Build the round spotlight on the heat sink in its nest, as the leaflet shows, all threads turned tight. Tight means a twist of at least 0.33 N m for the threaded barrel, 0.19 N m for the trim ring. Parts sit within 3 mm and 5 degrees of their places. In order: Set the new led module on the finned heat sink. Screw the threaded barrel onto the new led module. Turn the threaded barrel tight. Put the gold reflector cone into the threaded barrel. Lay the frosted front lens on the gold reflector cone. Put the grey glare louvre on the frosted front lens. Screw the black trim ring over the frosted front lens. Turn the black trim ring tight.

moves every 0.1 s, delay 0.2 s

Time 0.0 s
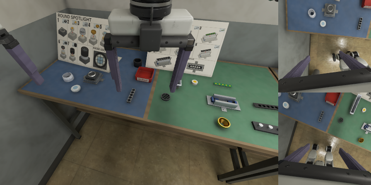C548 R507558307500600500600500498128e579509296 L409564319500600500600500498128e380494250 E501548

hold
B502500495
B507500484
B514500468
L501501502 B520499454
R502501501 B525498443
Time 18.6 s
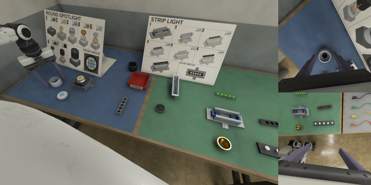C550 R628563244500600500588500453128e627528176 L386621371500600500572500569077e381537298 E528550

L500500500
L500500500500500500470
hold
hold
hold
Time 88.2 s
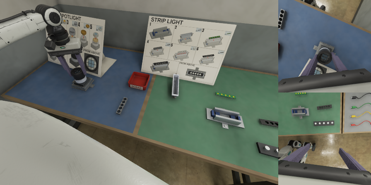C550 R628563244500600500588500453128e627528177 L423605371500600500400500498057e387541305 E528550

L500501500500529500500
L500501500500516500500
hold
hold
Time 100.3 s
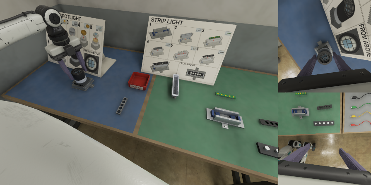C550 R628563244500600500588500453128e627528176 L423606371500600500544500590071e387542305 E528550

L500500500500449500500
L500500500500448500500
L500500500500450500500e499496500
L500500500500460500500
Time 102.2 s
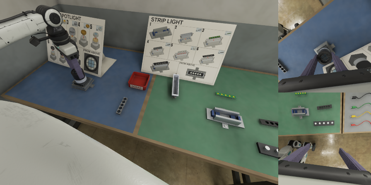C550 R628563244500600500588500453128e627528176 L423606370500600500430500571058e387541305 E528550

L500500500500547500500
L500500500500550500500
L500500500500551500500
L500500500500551500500
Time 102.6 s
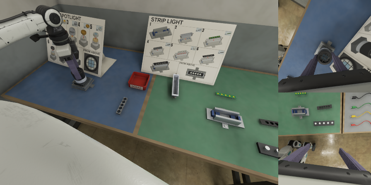C550 R628563244500600500588500453128e627528176 L423606370500600500483500599058e387541305 E528550

L500500500500551500500
L500500500500551500500
L500500500500552500500
L500500500500552500500
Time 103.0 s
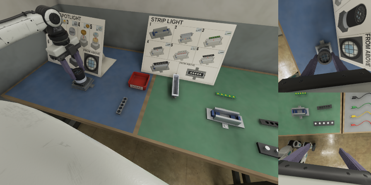C550 R628563244500600500588500453128e627528176 L423606370500600500558500581058e387541305 E528550

L500500500500551500500
L500500500500551500500
L500500500500551500500
L500500500500551500500
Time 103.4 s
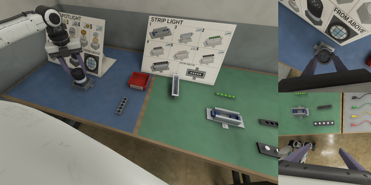C550 R628563244500600500588500453128e627528176 L423606370500600500599500516058e387542305 E528550

L500500500500551500500
L500500500500551500500
L500500500500552500500e499495500
L500500500500552500500
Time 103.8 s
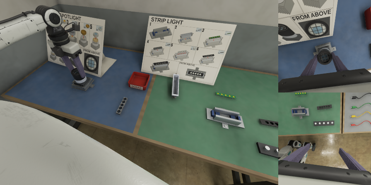C550 R628563244500600500588500453128e627528177 L423606371500600500581500441058e387542305 E528550

L500500500500551500500
L500500500501551500500
L500500500501551500500
L500500500500551500500
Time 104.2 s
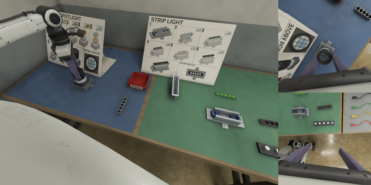C550 R628563244500600500588500453128e627528176 L423606370500600500514500401058e387541305 E528550

L500500500500552500500
L500500500500552500500
L500500500500551500500
L500500500501551500500
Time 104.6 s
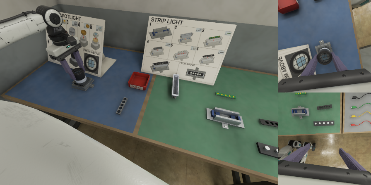C550 R628563244500600500588500453128e627528176 L423606370500600500431500427058e387541305 E528550

L500500500500551500500
L500500500500551500500
L500500500500550500500
L500500500500541500500
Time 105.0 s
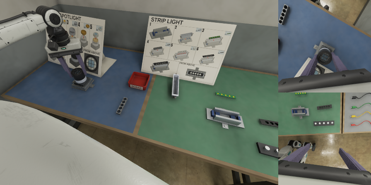C550 R628563244500600500588500453128e627528176 L423606370500600500401500487058e387541305 E528550

L500500500500528500500
L500500500500515500500
hold
hold
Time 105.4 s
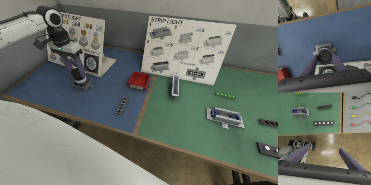C550 R628563244500600500588500453128e627528176 L423606370500600500409500541058e387541305 E528550

L500500500500500500513
hold
hold
hold
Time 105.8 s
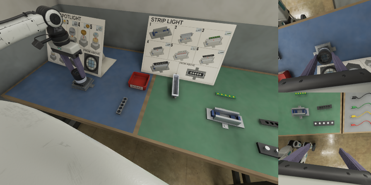C550 R628563244500600500588500453128e627528176 L423606370500600500409500542071e387541305 E528550

L500500500500498500500
L500500500500489500500
L500500500500478500500
L500500500500464500500
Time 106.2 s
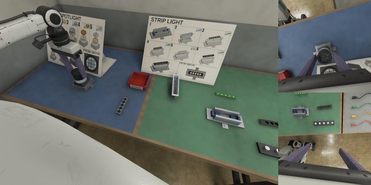C550 R628563244500600500588500453128e627528176 L423606370500600500407500535071e387541305 E528550

L500500500500454500500
L500500500500450500500
L500500500500449500500
L500500500500449500500e499496500
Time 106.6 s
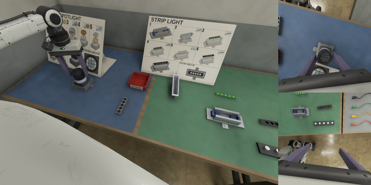C550 R628563244500600500588500453128e627528176 L423606370500600500407500462071e387542305 E528550

L500500500500449500500
L500499500501449500500
L500500500500451500500
L500500501500460500500
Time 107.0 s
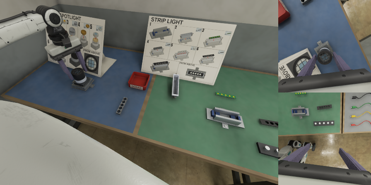C550 R628563244500600500588500453128e627528176 L423606370500600500453500412071e387541305 E528550

L500500500500472500500
L500500500500485500500
L500500500
hold
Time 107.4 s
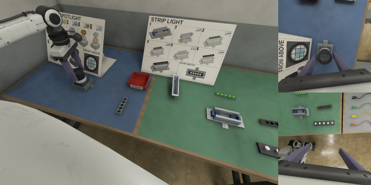C550 R628563244500600500588500453128e627528177 L423606371500600500497500400071e387541305 E528550

L500501500500501500481
hold
L500500500500500500500
hold
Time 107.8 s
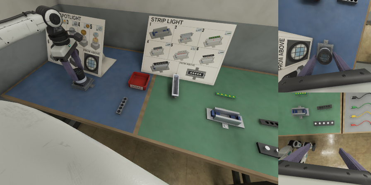C550 R628563244500600500588500453128e627528177 L423606371500600500496500400071e387541305 E528550

hold
hold
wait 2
L500500500500511500500
L500500500500523500500
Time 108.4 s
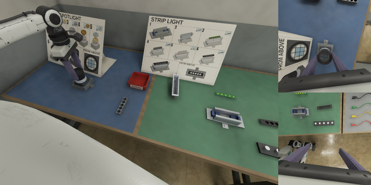C550 R628563244500600500588500453128e627528177 L423606371500600500496500400058e387541305 E528550

L500500500500535500500
L500500500500543500500
L500500500500538500500
L500500500500529500500
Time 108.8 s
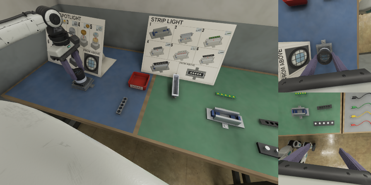C550 R628563244500600500588500453128e627528177 L423606370500600500456500410058e387541305 E528550

L500500500500523500500
L500500500500520500500
L500500500500519500500
L500500500500519500500
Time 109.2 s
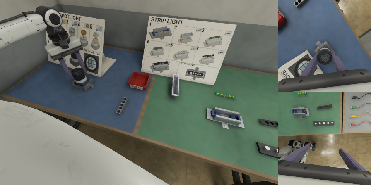C550 R628563244500600500588500453128e627528176 L423606370500600500423500436058e387541305 E528550

L500500500500519500500
L500500500500518500500
L500500500500511500500
hold
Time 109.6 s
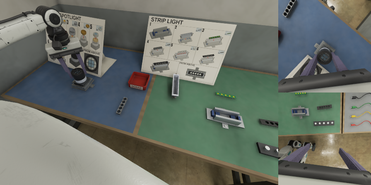C550 R628563244500600500588500453128e627528176 L423606371501600500408501460058e387541305 E528550

L500500499500501500500
hold
L500500499500502500500
L500500499500505500500
L500500500500508500500
L500500500
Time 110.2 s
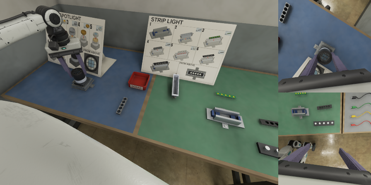C550 R628563244500600500588500453128e627528176 L423606370500600500406500466058e387541305 E528550

hold
hold
L500500500500502500518
hold
hold
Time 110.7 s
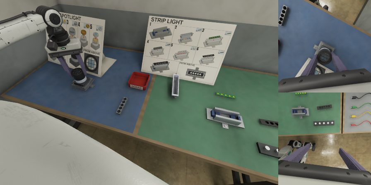C550 R628563244500600500588500453128e627528176 L423606371500600500404500471057e387541305 E528550

hold
hold
L500500500500501500500
hold
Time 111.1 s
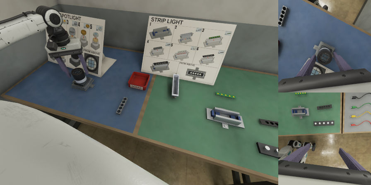C550 R628563244500600500588500453128e627528177 L423606371500600500404500472075e387541305 E528550

hold
L500492500500500500504
L500481500500500500515
L501470499
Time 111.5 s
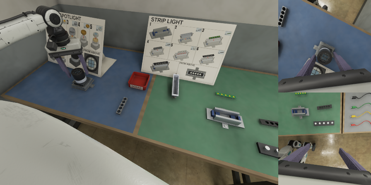C550 R628563244500600500588500453128e627528176 L423605370500600500404500473075e387541305 E528550

L503461497500499500519
L509458492500496500500
L516461487500492500511
L523468481500488500500e503494505
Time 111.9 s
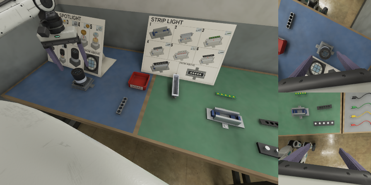C550 R628563244500600500588500453128e627528176 L425589369500600500405500470105e387539306 E528550

L529476476499486500509
L531482473499486500500
L530486475499486500503
L522489481499489500500
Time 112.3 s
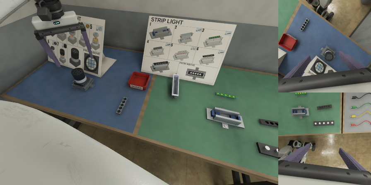C550 R628563244500600500588500453128e627528177 L437577359500600501413500451125e389538308 E528550

L515493487499493499500
L508497494
L502500498
hold
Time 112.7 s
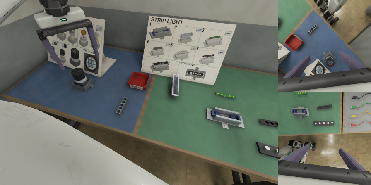C550 R628563244500600500588500453128e627528177 L444574353500600501419500441128e391538310 E528550

hold
hold
hold
hold
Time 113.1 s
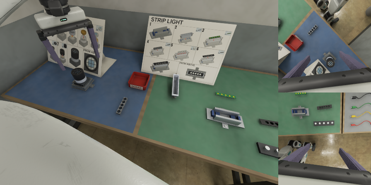C550 R628563244500600500588500453128e627528177 L444574352500600500419500441128e391538310 E528550

hold
hold
hold
hold
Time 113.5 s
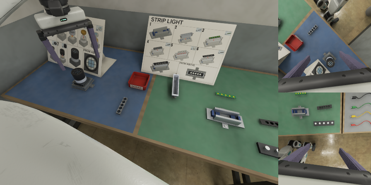C550 R628563244500600500588500453128e627528177 L444574352500600500419500441128e391538310 E528550

done
